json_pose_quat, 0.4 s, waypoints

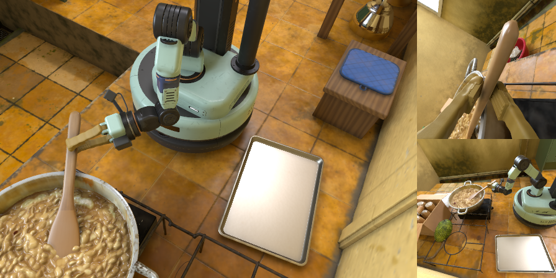R 448 -55 299, 77 -61 -18, -30 -10 -95, 11. Camera 659 366 924, -52 -23 -82, -50 86 8
{"arm": {"position": [0.448, -0.055, 0.299], "rotation": [0.197, -0.423, 0.640, -0.610], "gripper": 0.011}}

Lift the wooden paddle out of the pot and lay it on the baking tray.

{"arm": {"position": [0.446, -0.056, 0.309], "rotation": [0.222, -0.401, 0.639, -0.618], "gripper": 0.000}}
